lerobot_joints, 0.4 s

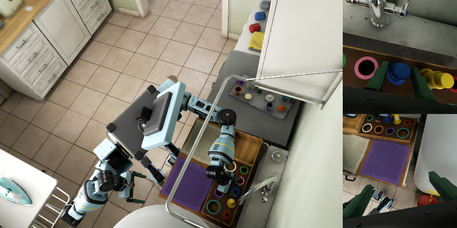R joints 146 75 -59 132 -59 91 -155, 340 -252 317, 42 40 -82, 69 -73 0, 110. L joints 121 18 -89 87 55 -88 86, 652 87 82, 56 17 -81, 29 -96 0, 45. Torso joints 363. Base. Camera 800 -235 1596, -43 25 -87, 71 68 -16
{"right_j1.pos": 145.9, "right_j2.pos": 75.2, "right_j3.pos": -59.4, "right_j4.pos": 132.4, "right_j5.pos": -58.5, "right_j6.pos": 90.7, "right_j7.pos": -154.7, "right_grip.pos": 100, "left_j1.pos": 120.6, "left_j2.pos": 18.3, "left_j3.pos": -89.3, "left_j4.pos": 87.1, "left_j5.pos": 54.9, "left_j6.pos": -88.1, "left_j7.pos": 85.8, "left_grip.pos": 41, "t1.pos": 362.6, "forward.pos": 0.0, "left.pos": 0.0, "turn_left.pos": 0.0}

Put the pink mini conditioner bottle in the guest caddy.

{"right_j1.pos": 145.9, "right_j2.pos": 75.2, "right_j3.pos": -59.4, "right_j4.pos": 132.4, "right_j5.pos": -58.5, "right_j6.pos": 90.7, "right_j7.pos": -154.7, "right_grip.pos": 100, "left_j1.pos": 122.0, "left_j2.pos": 18.4, "left_j3.pos": -87.9, "left_j4.pos": 89.3, "left_j5.pos": 56.1, "left_j6.pos": -90.7, "left_j7.pos": 86.5, "left_grip.pos": 41, "t1.pos": 362.6, "forward.pos": 0.0, "left.pos": 0.0, "turn_left.pos": 0.0}
